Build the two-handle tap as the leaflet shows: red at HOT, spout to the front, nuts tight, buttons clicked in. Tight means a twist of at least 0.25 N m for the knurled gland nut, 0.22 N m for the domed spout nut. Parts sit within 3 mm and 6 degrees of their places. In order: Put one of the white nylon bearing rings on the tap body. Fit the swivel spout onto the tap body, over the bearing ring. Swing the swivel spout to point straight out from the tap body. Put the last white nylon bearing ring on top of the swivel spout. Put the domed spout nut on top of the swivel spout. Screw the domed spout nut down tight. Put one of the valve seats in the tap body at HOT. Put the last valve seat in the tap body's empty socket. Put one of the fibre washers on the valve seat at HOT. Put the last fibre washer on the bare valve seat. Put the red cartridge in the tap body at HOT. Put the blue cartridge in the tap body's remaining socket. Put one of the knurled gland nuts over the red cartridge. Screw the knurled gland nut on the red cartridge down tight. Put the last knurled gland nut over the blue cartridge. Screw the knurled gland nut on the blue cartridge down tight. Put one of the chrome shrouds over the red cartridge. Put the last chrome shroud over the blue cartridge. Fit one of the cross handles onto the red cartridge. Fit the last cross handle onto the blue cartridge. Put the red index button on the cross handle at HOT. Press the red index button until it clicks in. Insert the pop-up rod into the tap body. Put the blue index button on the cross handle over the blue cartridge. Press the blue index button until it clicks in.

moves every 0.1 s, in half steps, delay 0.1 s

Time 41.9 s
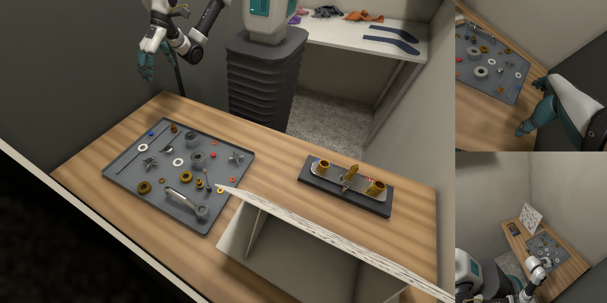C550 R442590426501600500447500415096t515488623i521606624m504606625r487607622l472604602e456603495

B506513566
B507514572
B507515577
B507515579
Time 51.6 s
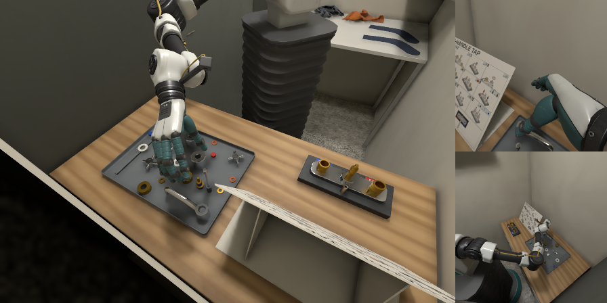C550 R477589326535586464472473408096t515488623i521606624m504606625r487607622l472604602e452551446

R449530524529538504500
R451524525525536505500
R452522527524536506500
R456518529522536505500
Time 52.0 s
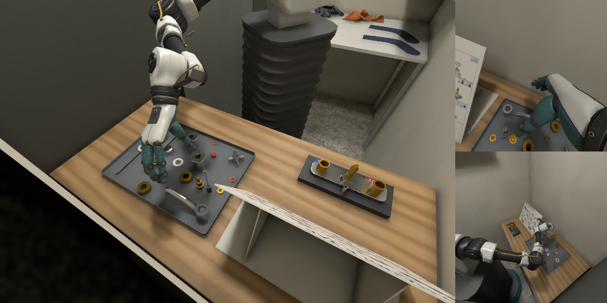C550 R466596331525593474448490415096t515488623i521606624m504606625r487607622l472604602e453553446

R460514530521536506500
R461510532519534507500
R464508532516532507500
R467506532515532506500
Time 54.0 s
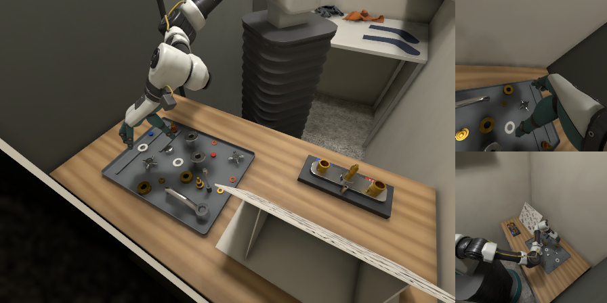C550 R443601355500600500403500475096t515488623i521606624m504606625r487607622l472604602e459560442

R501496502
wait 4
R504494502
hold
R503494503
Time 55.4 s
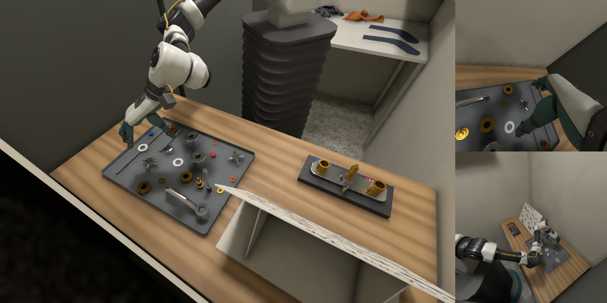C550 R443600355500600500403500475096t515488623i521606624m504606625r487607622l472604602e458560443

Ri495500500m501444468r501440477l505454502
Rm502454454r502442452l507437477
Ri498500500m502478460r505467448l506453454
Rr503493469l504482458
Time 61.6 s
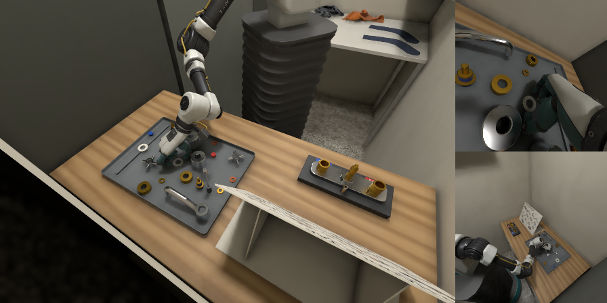C550 R451642366500600500413499451029t516516607i516577608m506543574r490540566l479539560e467580459

hold
R501500502
R501500502
hold
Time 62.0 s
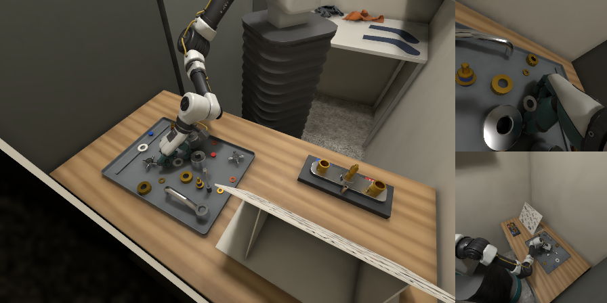C550 R451643366499600500413499451029t516516607i516577608m506543574r490540566l479539560e467580459

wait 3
R502498499
R502500499
R503500500
hold
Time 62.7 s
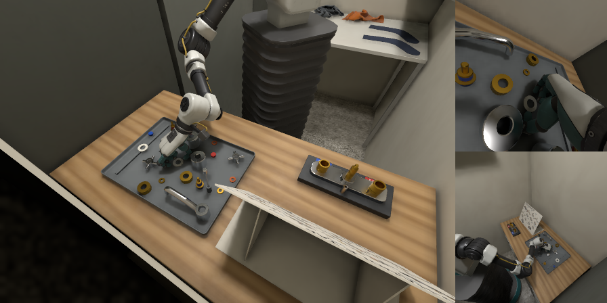C550 R451643366499600500413499451029t516516607i516577608m506543574r490540566l479539560e468580459

R501498502
R501498502
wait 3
R503498500
R503500500
hold
hold
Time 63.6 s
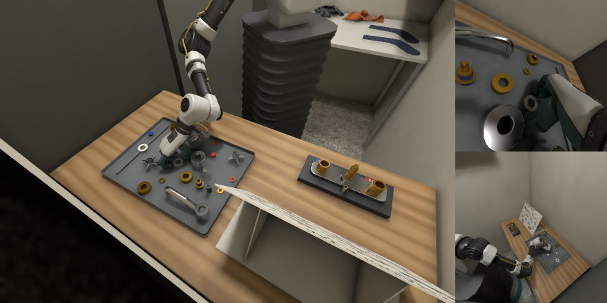C550 R451644366499600500413499451029t516516607i516577608m506543574r490540566l479539560e468581459

R503498500
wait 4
R500498500
hold
R503500500
R503500500
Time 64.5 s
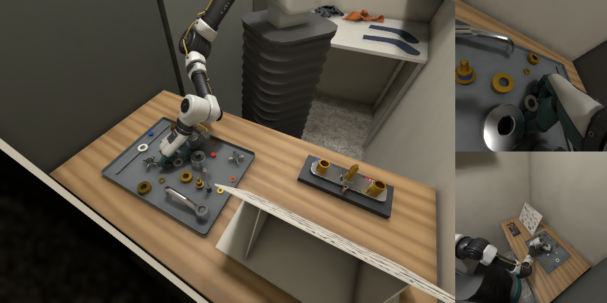C550 R451644366499600500413499451029t516516607i516577608m506543574r490540566l479539560e469581459

hold
hold
Rt501505500i501495500
hold
Ri501495500
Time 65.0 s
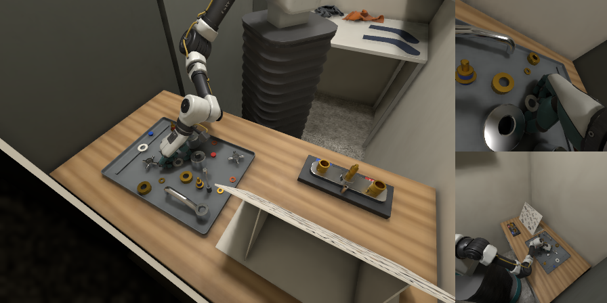C550 R451644366499600500413499451024t516520607i517574608m506543574r490540566l479539560e469581459

Rt501503500i501495500
Ri500495500
Ri500495500
Rt500498500i500499500
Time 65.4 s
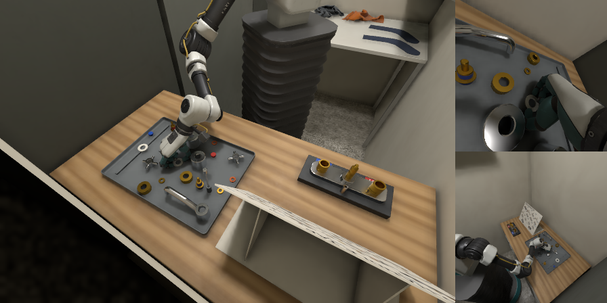C550 R451644366499600500413499451019t517522607i517569608m506543574r490540566l479539560e469581459

Rt499500499i500498499m500500498r500500499l500500499
Rt500502499i501497499m500500497r500500497l500500497
Rt500504499i501496499m500500497l501500497
Rt500504499m500500497r500500497
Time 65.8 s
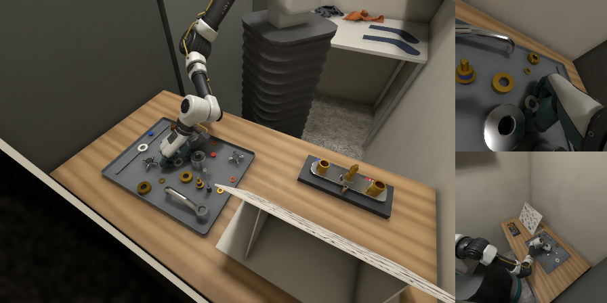C550 R451645366500600500413499451019t517521606i517569607m506543572r490540564l479539558e469581459

Rm500500497r500500497l501501498
Rm500500497l500500498
R503496500m500500497r500500497l500500498
R503484500m500500497r500501497l500500498
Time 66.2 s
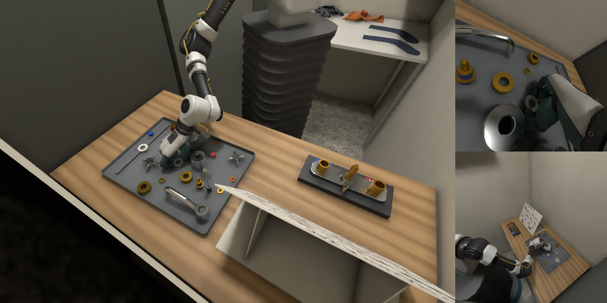C550 R451644366499600500413499451019t517522607i517569608m506543569r490540561l479540555e469581459

R502464499
R502440499500498500500m500501498l500501498
R503424500
R516414497500492500500m500501498r500501499l500501499
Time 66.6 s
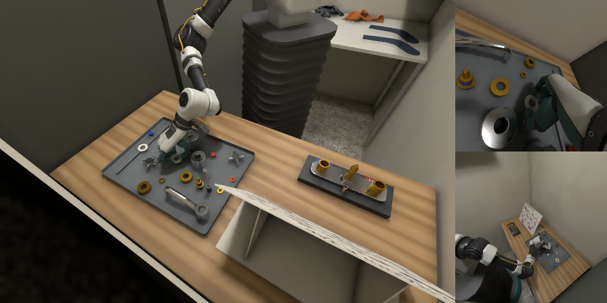C550 R451637366499600500413499450019t517523607i517569608m506544566r490541558l478540553e464577459

R530414496500486500500
R552424491502478499500
R569438487502470499500
R583458484502464499500
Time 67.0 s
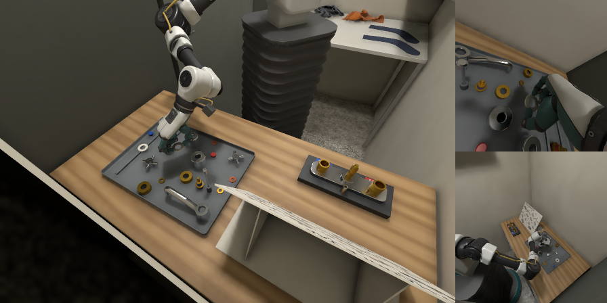C550 R458621364500600500419499441019t517523607i517569608m506544564r490541558l478541552e453561457

R588474484500460500500
R591484482500460500500
R591488482500460500500
R593490480500460500500
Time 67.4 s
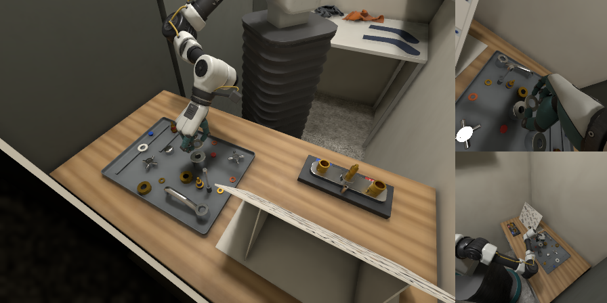C550 R478616360500600500441500419019t517523607i517569608m506544564r490541558l478541552e461572456

R591490482500458500500
R591490482500458500500
R591488482500458500500
R590488483500460500500
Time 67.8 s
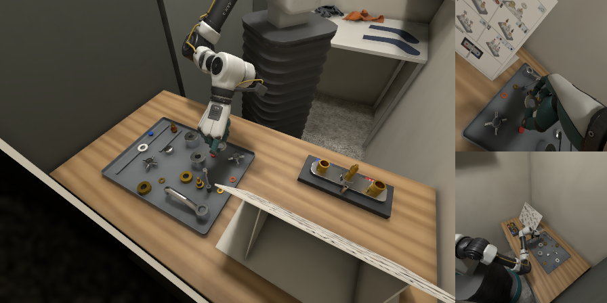C550 R494614357500600500463500407019t517523607i517569608m506544564r490541558l478541552e472582454

R590488483499460498500
R590490483499460498500
R590490483500460500500
R591488482500458500500
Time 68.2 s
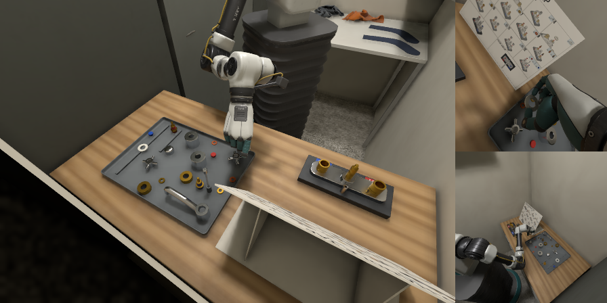C550 R514612353500600500494500400019t517523607i517569608m506544564r490541558l478541552e492593449

R591488482500458500500i501494497r500501500
R590488483500458500500
R589488486500460500500
R589488486500460500500
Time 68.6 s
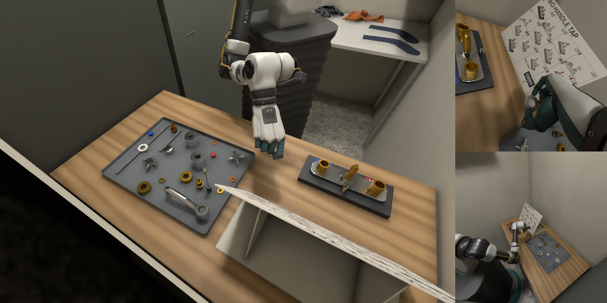C550 R530611350500600500520500402019t517523607i517569608m506544564r490542558l478541552e504596444

R591488484500460500500
R590488483500460500500
R590488483500460500500
R590488483499458498500
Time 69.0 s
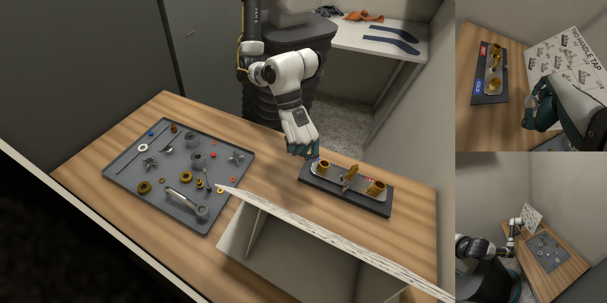C550 R550609345500600500550501413019t517523607i517569608m506544564r490542558l478541552e524594436

R588488484499458498500
R589488486500460500500
R589486486500460500500
R589486486500460500500
